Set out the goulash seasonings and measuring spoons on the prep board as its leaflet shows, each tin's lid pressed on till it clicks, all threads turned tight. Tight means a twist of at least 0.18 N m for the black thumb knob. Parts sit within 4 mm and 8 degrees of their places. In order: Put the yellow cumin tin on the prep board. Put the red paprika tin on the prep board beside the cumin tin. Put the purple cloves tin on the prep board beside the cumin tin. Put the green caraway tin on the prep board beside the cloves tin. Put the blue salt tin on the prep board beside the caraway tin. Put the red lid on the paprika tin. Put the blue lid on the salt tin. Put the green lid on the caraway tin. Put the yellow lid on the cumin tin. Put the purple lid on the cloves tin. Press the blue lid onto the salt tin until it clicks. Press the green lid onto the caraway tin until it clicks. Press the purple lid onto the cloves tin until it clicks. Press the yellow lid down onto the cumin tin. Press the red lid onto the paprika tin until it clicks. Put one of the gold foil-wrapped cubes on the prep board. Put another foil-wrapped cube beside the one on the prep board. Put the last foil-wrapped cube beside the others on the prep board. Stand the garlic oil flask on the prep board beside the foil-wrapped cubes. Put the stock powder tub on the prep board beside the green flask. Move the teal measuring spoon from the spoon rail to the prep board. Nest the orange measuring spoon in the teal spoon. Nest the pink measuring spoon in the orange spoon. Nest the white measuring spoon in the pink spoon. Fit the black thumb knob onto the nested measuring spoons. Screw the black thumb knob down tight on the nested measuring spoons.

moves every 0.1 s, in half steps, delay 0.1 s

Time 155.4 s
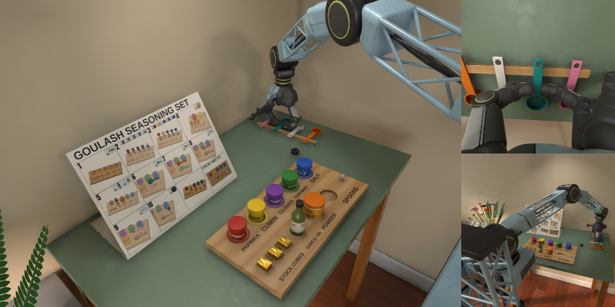C535 R543669532500600500423500563009t500482658i530620661m500514660r470620661e567544433

R500474500i500492506r500492506
R499470498t500512493i500492505m500481489r500492505
R499468498t500511493i500492505m500483490r500492505
R500468500i500492505m500484492r500492505
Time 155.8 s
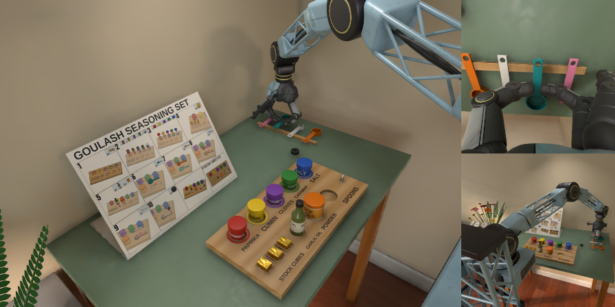C535 R543664532500600500423500563008t500482658i530610668m500513660r470610668e567539432

R501478502t500510494i500492505m500486492r500492505
Ri500492505m500486493r500492505
Rt500509495i500492504m500487493r500492504
Rm500488494
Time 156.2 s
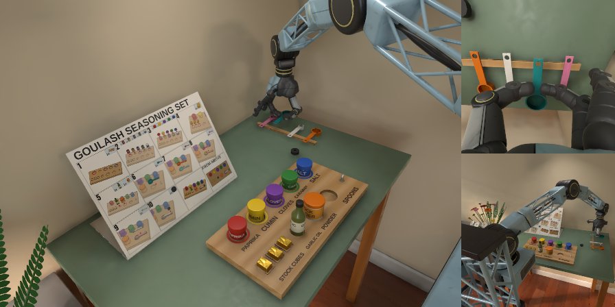C535 R543660532500600500423500563008t500482658i530601674m500513660r470601674e567538432

R501498497500502500500t500508495m500489494
R505488484500514500500i500497501r500497501
R510476465500530500500t500507495
R515476448501546502500m500490495e480430465
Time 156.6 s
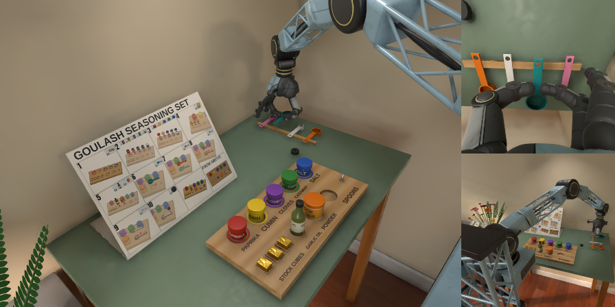C535 R544659530500600500428500569008t500482658i530595676m500513660r470596676e566532429

R519484436500556500500
R521494435500560500500
R521494435500560500500
R523494434499560498500
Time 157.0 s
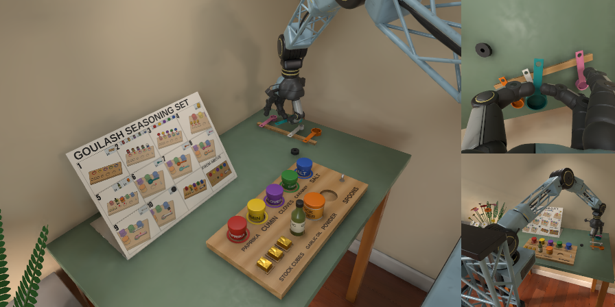C535 R548656516500600502462498593008t500482658i530594676m500514661r470595676e561518421

R521494435499558498500
R518494435498558501500
R520494434498560501500
R523494434499560498500t500507496m500489494
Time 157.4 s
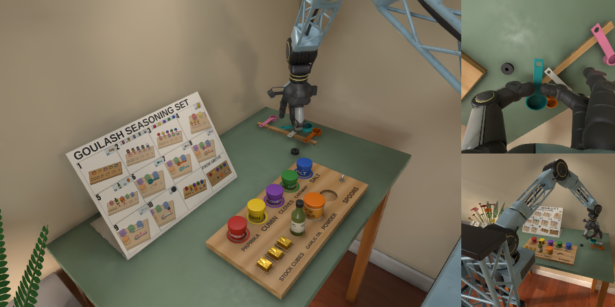C535 R552655502500600502507498600008t500482658i530594676m500514661r470595676e557508413

R518494435499558498500
R518492435499558498500
R521492435499558498500
R521494435500558500500
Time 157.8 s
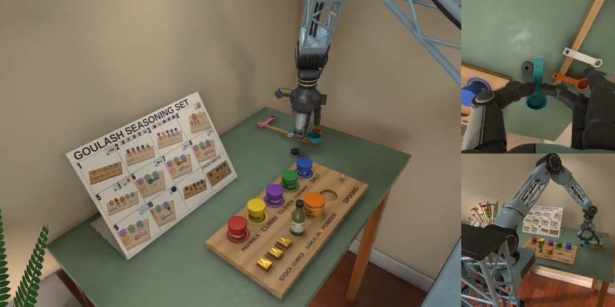C535 R557654488501600502550498587008t500482658i530594676m500514661r470595676e552501404

R520496434500558500500e473478460
R520496434499560498500
R518496435499560498500
R519496436499558498500
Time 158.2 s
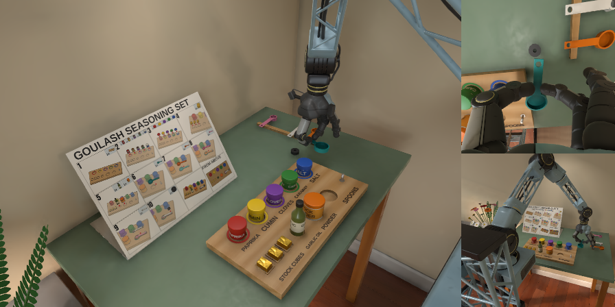C535 R561653474502600502583498556008t500482658i530594676m500514661r470595676e547496396

R519496436497558499500
R517498436497558499500
R515500437499558498500
R515498437499560498500
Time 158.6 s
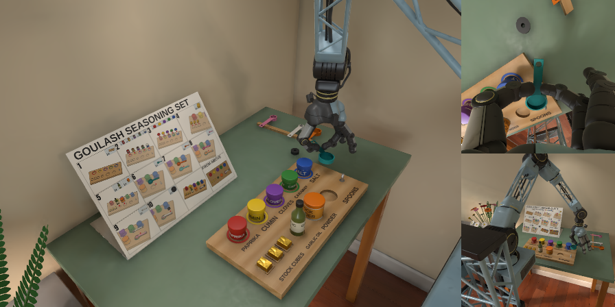C535 R565652460502600500599498514008t500482658i530594676m500514661r470595676e543493388

R514498435499560498500
R512498436499558498500
R512500436499558498500
R510506437499558498500
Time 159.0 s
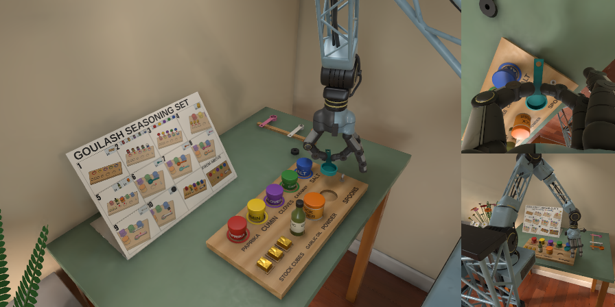C535 R568651446502600499595497469008t500482658i530594676m500514661r470595676e539490380

R509512438499556498500e474504473
R508522452499544498500e475512489
R506532469499528498500e485518506
R503524485e491516509
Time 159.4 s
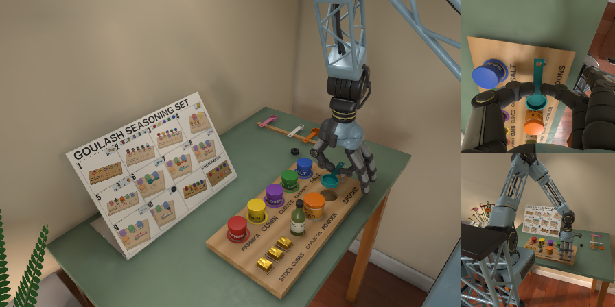C535 R570655434503600498577497437008t500482658i530594676m500514661r470595676e534492378

R502508495498502501500
hold
R500500500500500500500
R498502501
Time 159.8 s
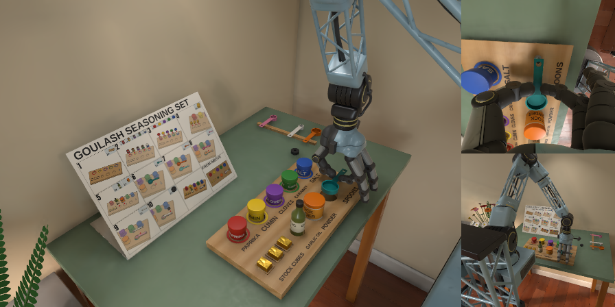C535 R570657433503600498575497434008t500482658i530594676m500514661r470595676e534492379

R500506500500498500500
R500512500500496500500
R501516502
R500516500
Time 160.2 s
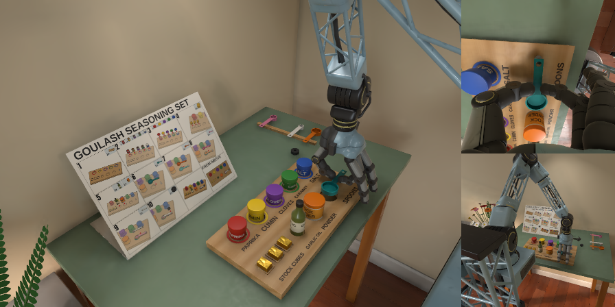C535 R570659433503600498576496436008t500482658i530594676m500514661r470595676e534494380

R502516499
R502516499
R500516500
R500514500
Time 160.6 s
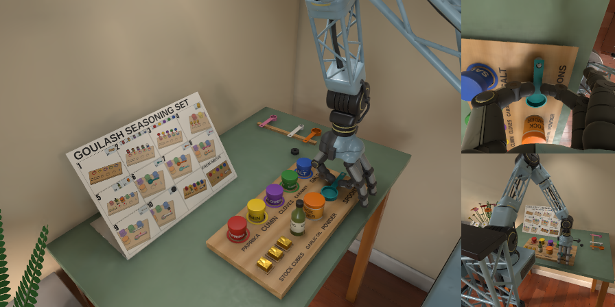C535 R570663433503600498576496436008t500482658i530594676m500514661r470595676e534496383

R500512500
R500510500
R500506500
hold
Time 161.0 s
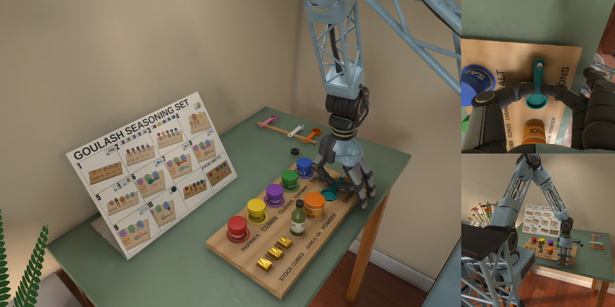C535 R570665433503600498576496436008t500482658i530594676m500514661r470595676e534497384

hold
R500502500t500504498m500493496
Rt500501500m500499500
Rt500499500m500501500
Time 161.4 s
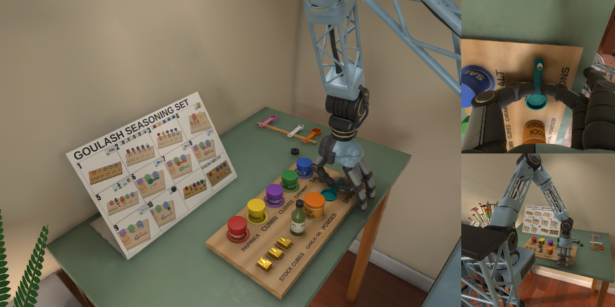C535 R570666433503600498576496436009t500482658i530594676m500514661r470595676e534497385

hold
Rt500498500m500502500
Rt500497500i500507497m500504500r500507497
Rt500495500i500518490m500506499r500518490
Rt500497500i500520489r500520489
Ri500518488r500518488
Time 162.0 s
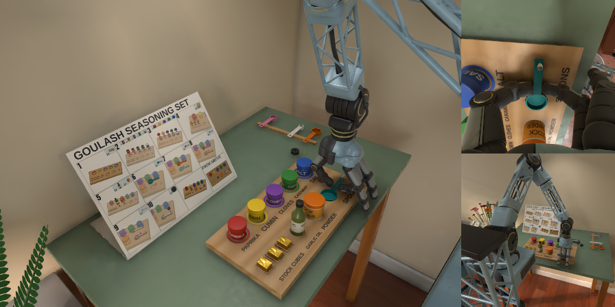C535 R570666433503600498576496436018t500478658i530609669m500519660r470609669e534497385

R502490503500496500500i500514490m500501500r500514490
R503468510500488500500i500509492r500509492
R504454519500474500500i500506495r500506495
R506456531500456500500i500503497
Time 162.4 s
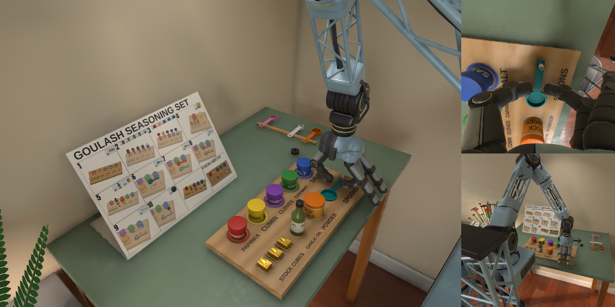C535 R571660435503600498583497444020t500477658i530623659m500520660r470623658e536493382

R507468542500444500500
R509476548499440498500
R506482547499440498500e520496516
R504488548500440500500e522498520
